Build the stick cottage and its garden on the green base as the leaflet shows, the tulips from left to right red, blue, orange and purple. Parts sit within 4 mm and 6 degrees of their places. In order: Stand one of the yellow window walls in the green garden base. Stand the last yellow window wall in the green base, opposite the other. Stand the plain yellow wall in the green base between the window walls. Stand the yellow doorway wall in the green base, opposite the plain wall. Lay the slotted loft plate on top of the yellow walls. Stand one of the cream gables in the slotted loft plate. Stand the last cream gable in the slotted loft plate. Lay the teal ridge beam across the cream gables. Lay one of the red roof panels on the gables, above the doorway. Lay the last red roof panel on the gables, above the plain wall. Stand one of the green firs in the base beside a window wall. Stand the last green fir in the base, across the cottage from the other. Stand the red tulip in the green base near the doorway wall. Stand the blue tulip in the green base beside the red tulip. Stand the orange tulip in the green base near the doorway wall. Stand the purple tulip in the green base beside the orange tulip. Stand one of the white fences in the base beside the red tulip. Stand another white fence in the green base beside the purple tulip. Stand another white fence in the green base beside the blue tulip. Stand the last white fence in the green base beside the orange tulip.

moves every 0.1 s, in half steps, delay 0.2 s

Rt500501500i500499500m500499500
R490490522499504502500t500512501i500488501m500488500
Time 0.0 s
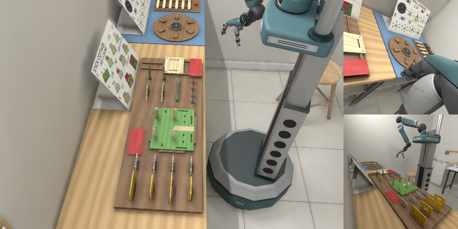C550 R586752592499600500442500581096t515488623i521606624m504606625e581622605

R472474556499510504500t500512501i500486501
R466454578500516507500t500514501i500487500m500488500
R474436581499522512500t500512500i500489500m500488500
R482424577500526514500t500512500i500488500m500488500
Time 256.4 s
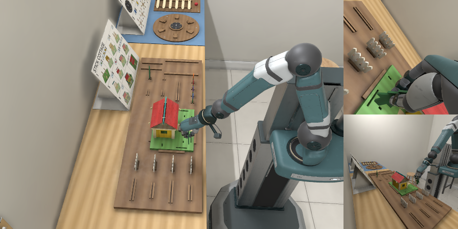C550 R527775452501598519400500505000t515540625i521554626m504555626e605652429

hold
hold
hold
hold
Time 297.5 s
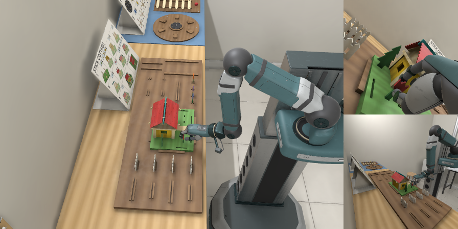C550 R526798463459590518415456528000t520548617i521571624m506533572e563675453

Rt498493502m500501498
Rt498495502i500501501
Rt499496502m500501499
Rt499496502m500501499
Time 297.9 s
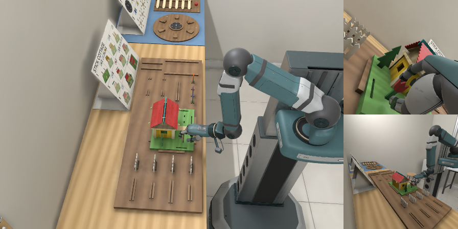C550 R526798463459590518415456528003t517536621i521575625m505534569e563675453

Rt499495502m500501499
Rm500501499
R500496500t499497501m500501499
R504480501m500501499
R507462497t500499500m500501499
R508450488500498500500m500501499
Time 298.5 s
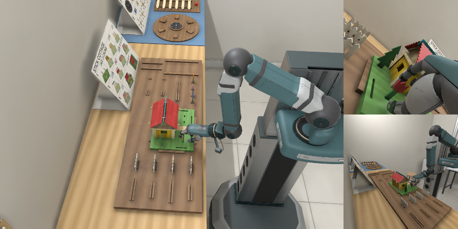C550 R526797463459590518415456528011t515530624i521576626m505536567e564675453

R511452473500494500500m500501499
R514470447500488500500m500501499
R518488423500482500500m500501499
R521500408500478500500m500501499
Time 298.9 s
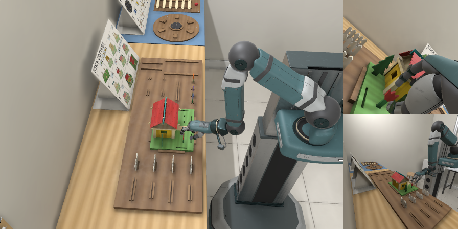C550 R528789461459590517414456527013t515529624i521576626m505537566e567666451

R521502413500478500500m500501499
R512500443m500502499
R504500476
hold
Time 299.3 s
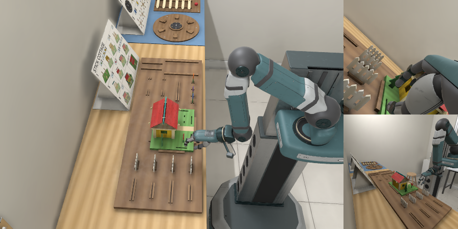C550 R532787446457590512412456516013t515529624i521576626m505539565e565665441

R499500497498500499500
hold
R500500500500500500500
hold
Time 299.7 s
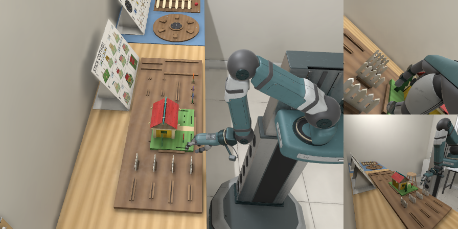C550 R533787441457590510411456513014t515529624i521576626m505540564e564665439

B494500499
B485500498
B473500497
B462500496
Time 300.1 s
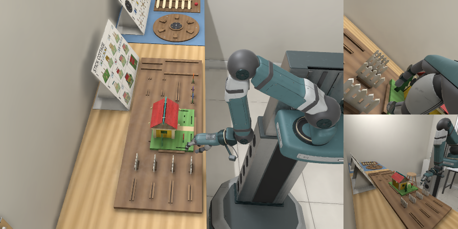C550 R533787441457590510411456513014t515529624i521576626m505540564e564665440

B452500494
B445500493
B439500492
B434501492
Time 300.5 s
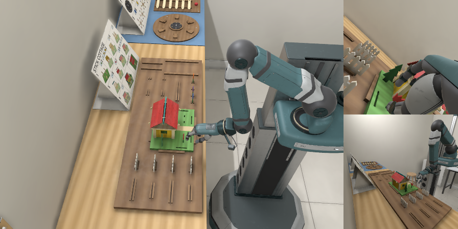C550 R534787457457590511411456514014t515529624i521576626m505540564e565665455

B431501491
B430501493
B431500494
B434500493
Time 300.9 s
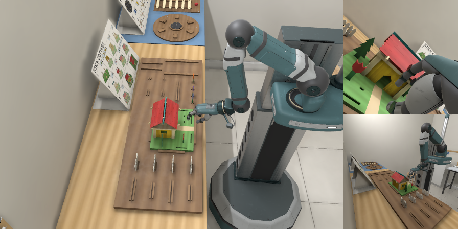C550 R536787487458590512412456516014t515529624i521576626m505540564e568665484

B439500492
B446501492
B454500494
B464500497
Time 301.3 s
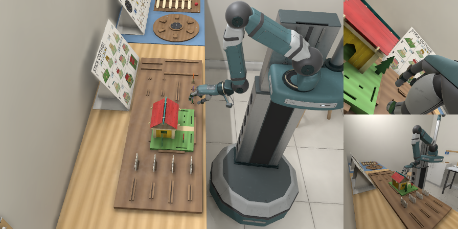C550 R539787516458590512412456518014t515529624i521576626m505540564e571665512

B475500498
B487500498
hold
hold
